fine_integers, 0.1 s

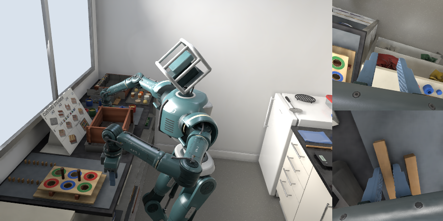R 323 -699 820, -1 0 -100, -45 -89 0, 20. L 448 302 1087, 0 0 -100, 37 93 0, 34. Base. Camera 598 1193 1838, -33 -84 -44, -94 34 6
32307,-69926,82023,-30526,7306,149,1952,44823,30229,108684,-5921,-30831,18,3440,0,0,0

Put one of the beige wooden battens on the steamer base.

32379,-69844,81971,-30516,7295,144,0,44832,30226,108677,-5922,-30829,17,3440,-2,6,-1
